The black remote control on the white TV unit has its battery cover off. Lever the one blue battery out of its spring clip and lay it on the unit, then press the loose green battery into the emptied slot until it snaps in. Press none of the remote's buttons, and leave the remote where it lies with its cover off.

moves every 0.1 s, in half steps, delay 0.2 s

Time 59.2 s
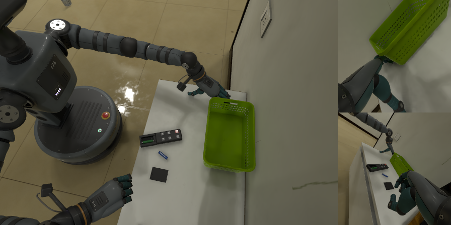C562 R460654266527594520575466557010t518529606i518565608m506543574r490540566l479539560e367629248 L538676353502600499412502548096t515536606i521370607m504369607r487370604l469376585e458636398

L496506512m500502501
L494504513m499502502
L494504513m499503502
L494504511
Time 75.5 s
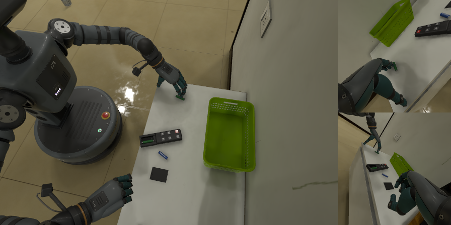C562 R460654266527594520575466557010t518529606i518565608m506543574r490540566l479539560e367629248 L498672369502600499413502549096t515512623i522393624m504394626r488393621l472395602e446651435

L503486507
L504492511
L503496509
hold
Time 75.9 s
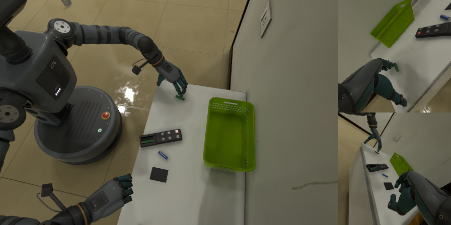C562 R460654266527594520575466557010t518529606i518565608m506543574r490540566l479539560e367629248 L498670369501600499413501549096t515512623i521395624m504394626r488393621l472395602e447651434

hold
L500500502
hold
L496506497
L495510493
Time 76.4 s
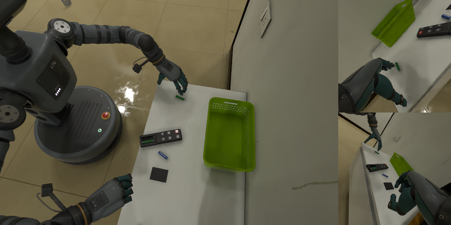C562 R460654266527594520575466557010t518529606i518565608m506543574r490540566l479539560e367629248 L499669370501600499413501549096t515512623i521396625m504394626r488393621l472395602e447650435

L495512495
L496510499
L500508502
L500504500
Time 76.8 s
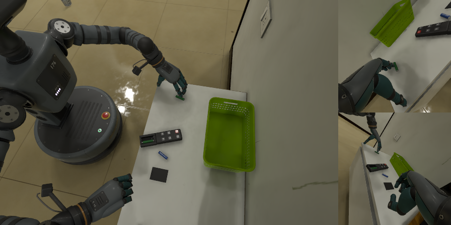C562 R460654266527594520575466557010t518529606i518565608m506543574r490540566l479539560e367629248 L498672369501600499413502549096t515512623i521396625m504394626r488393621l472395602e446651435

L496502497i500498500
L495502495i500498499
L495502493
L495502493i501499500
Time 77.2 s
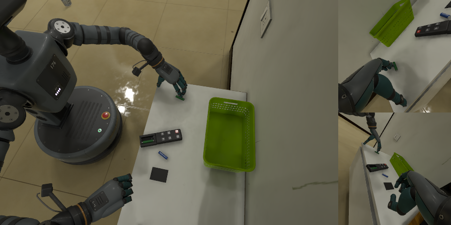C562 R460654266527594520575466557010t518529606i518565608m506543574r490540566l479539560e367629248 L498672368502600499413502549096t515512623i521395624m504394626r488393621l472395602e446652435

L495502495
L495502495i501499500
L495502493
L495502495
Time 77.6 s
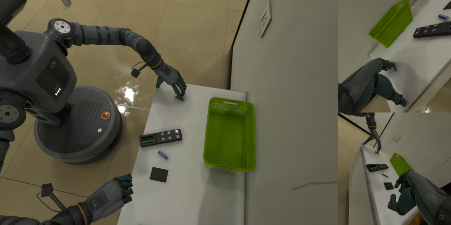C562 R460654266527594520575466557010t518529606i518565608m506543574r490540566l479539560e367629248 L497672367502600499413502549096t515512623i521394624m504394626r488393621l472395602e446652434

L496502497
L500500500
L500496500i499500500
L500494500
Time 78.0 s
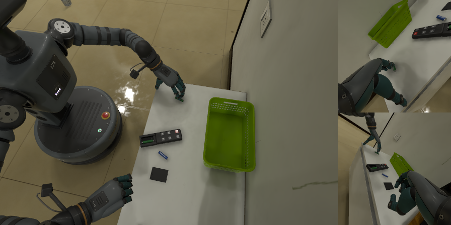C562 R460654266527594520575466557010t518529606i518565608m506543574r490540566l479539560e367629248 L496672366502600499413502549096t515512623i522393624m504394626r488393621l472395602e447652433

L500488502i499501500
L500486502
L498490502
hold
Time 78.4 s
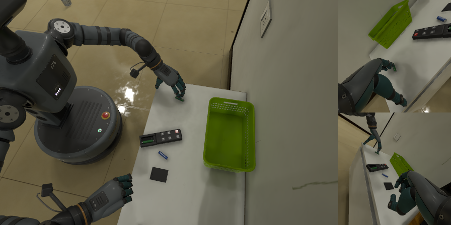C562 R460654266527594520575466557010t518529606i518565608m506543574r490540566l479539560e367629248 L496670366501600500413502549096t515512623i521395624m504394626r488393621l472395602e447651433

L500498500
hold
hold
Lm500506500r500501500
